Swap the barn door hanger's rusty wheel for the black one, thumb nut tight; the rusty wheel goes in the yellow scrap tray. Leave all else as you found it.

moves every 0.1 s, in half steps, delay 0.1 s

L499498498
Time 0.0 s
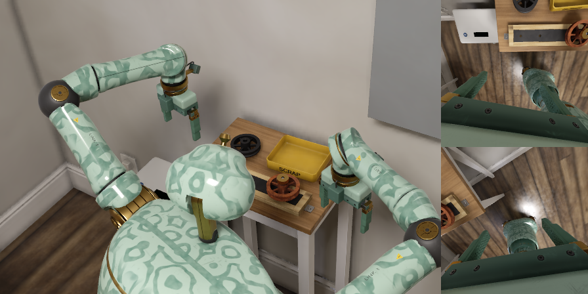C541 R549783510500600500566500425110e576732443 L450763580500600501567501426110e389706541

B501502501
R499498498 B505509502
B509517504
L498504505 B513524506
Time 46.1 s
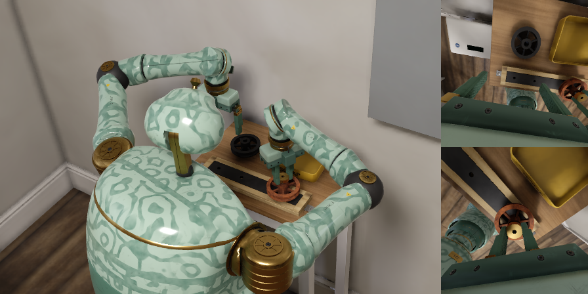C541 R516802565500600500588500548029e558759507 L475786608500600500580500440110e404741614

R500498500500394500500
R499498498500392500500
R499498498500392500500
R499498498500392500500
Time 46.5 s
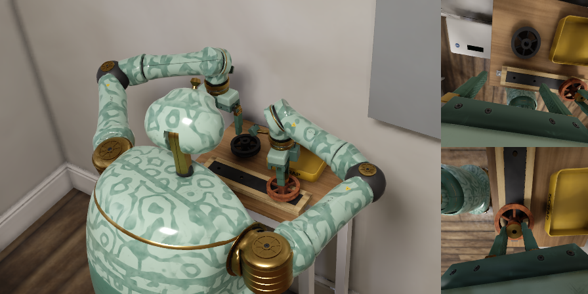C541 R516802565500600500526500597029e558753506 L475786608500600500580500440110e404741614

R499498498500392500500
R499498498500392500500
R499498498500392500500
R499498498500392500500
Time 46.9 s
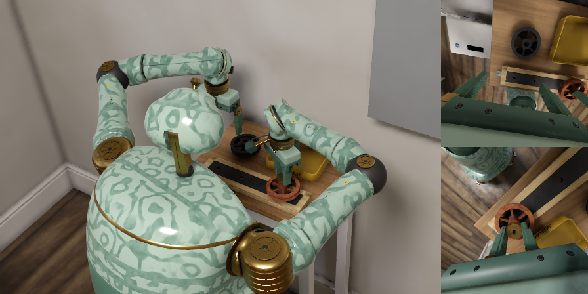C541 R516802565500600500446500584029e558747506 L475786608500600500580500440110e404741614

R498498496500392500500
R498498496500392500500e499488498
R498498496500390500500
R498498496501392502500
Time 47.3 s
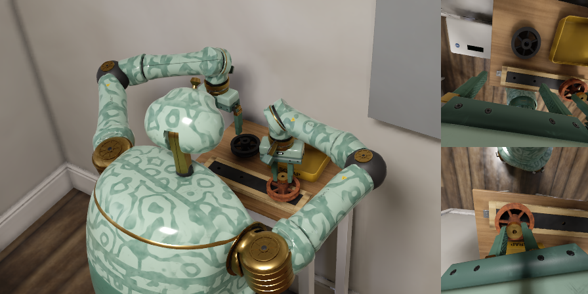C541 R516802565500600500401500517029e558743506 L475786608500600500580500440110e404741614

R498498496500392500500
R498498496500390500500
R498498496500392500500
R501498497500392500500
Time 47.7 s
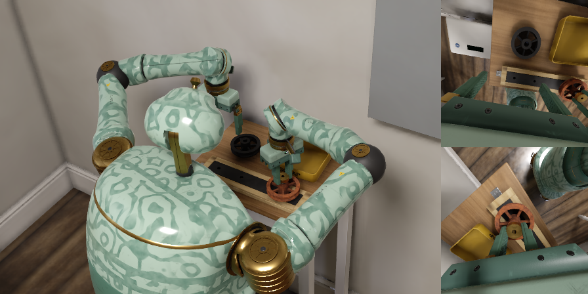C541 R516802565500600500422500438029e557739506 L475786608500600500580500440110e404741614

R501498497500390500500
R501498497500392500500
R499498498500392500500
R499498498501392502500
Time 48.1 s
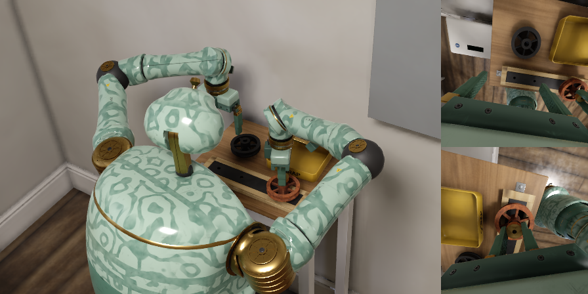C541 R516801565500600500494500400029e556735506 L475786608500600500580500440110e404741614

R499498498501392502500
R499498498500392500500
R499498498500392500500
R499498498500400500500
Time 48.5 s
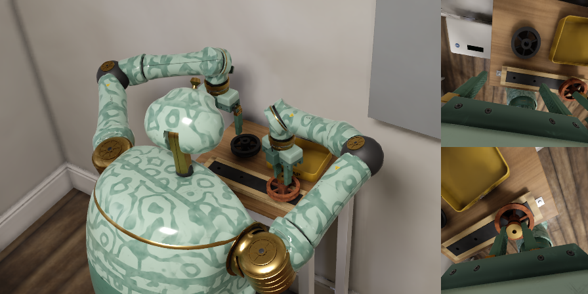C541 R516801565500600500570500429029e556732506 L475786608500600500580500440110e404741614

R499498498502438499500
R499498498500478500500
hold
hold
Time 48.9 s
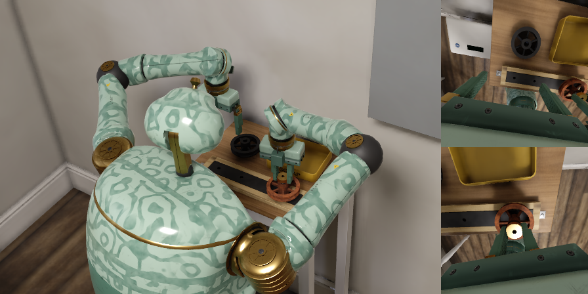C541 R516801565500600500592500461029e555731506 L475786608500600500580500440110e404741614

hold
R499496498
R500492500
R500490500
R499488498
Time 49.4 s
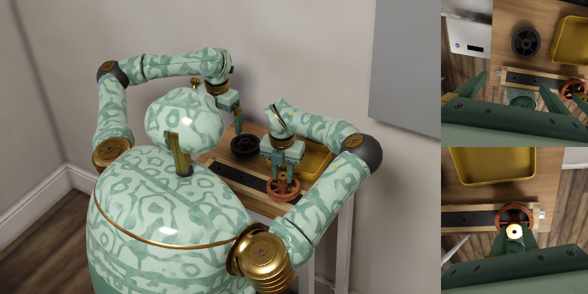C541 R516800565499600500592500460029e555731506 L475786608500600500580500440110e404741614

R499488498
R499488498
R500492500
hold
